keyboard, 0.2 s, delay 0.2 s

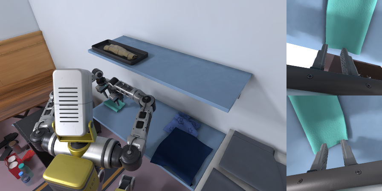R -190 817 939, 5 97 23, 67 -20 72, 30. L -284 817 1027, 22 97 7, -66 20 -72, 29. Base. Camera 873, -2 63 78, 100 3 0

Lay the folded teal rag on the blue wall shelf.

R> a9 f3 s12 k3 j2 z6 L> a10 f4 s13 k3 j3 z6
